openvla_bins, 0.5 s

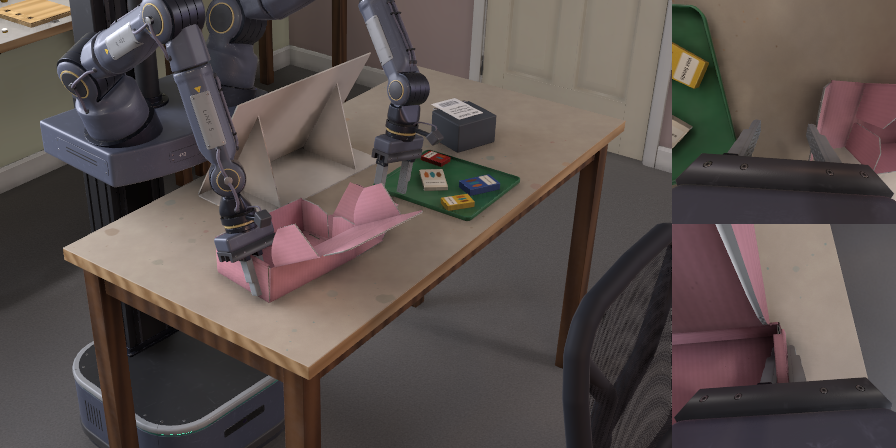R -146 122 1957, 25 94 23, -72 34 -61, 9. L 118 -74 2206, -15 92 35, -70 15 -70, 66. Base. Camera 1897, 0 -87 -50

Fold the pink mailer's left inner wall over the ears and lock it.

128 128 128 128 128 128 16 87 120 77 104 115 151 196 128 128 128
